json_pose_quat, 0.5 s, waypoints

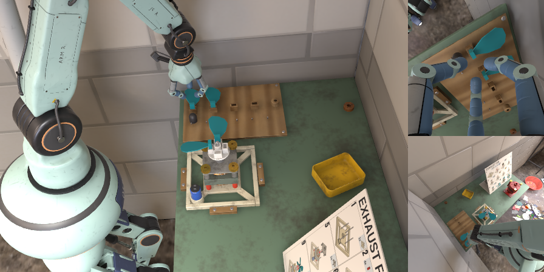R 322 181 95, 4 16 -99, 95 31 9, 28, tips 0 -22 146, 19 11 146, -19 11 147. Base. Camera 215 -779 1035, 8 64 -77, 96 -25 -10
{"arm": {"position": [0.322, 0.181, 0.095], "rotation": [0.031, -0.583, -0.808, -0.077], "gripper": 0.028, "thumb": [0.000, -0.022, 0.146], "index": [0.019, 0.011, 0.146], "middle": [-0.019, 0.011, 0.147]}, "base": [0.000, 0.000, 0.000]}

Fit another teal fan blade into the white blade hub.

{"arm": {"position": [0.323, 0.189, 0.040], "rotation": [0.029, -0.601, -0.795, -0.082], "middle": [-0.019, 0.012, 0.146]}}
